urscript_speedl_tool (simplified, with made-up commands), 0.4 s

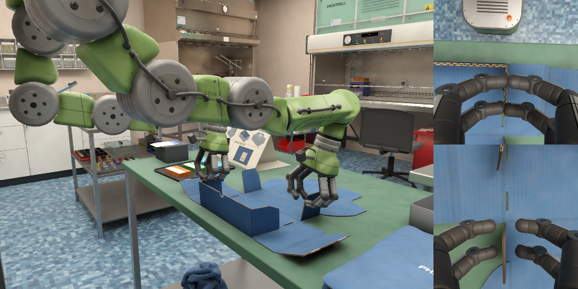R 222 331 799, -29 96 0, -54 -17 82, 21, tips 19 -18 130, 18 19 131, -18 19 131, -18 -18 131. L -28 314 933, -17 98 -11, -55 0 84, 0, tips 18 8 130, 18 -5 130, -18 -8 129, -18 5 126. Base. Camera 383, 0 21 98, 100 1 0

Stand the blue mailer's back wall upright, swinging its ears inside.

right: speedl(in_tool([-0.058, -0.004, -0.009, 0.01, 0.00, 0.03]), a=5)
right: rq_move(232)
right: set_thumb([0.000, 0.000, 0.000])
right: set_index([0.000, -0.008, 0.000])
right: set_middle([0.000, -0.008, 0.000])
right: set_ring([0.000, 0.004, 0.001])
left: speedl(in_tool([0.000, 0.000, 0.000, 0.00, 0.00, 0.00]), a=5)
left: rq_move(255)
left: set_thumb([0.000, 0.000, 0.000])
left: set_index([0.000, 0.000, 0.000])
left: set_middle([0.000, 0.000, 0.000])
left: set_ring([0.000, 0.000, 0.000])
set_base([0.000, 0.000, 0.000])
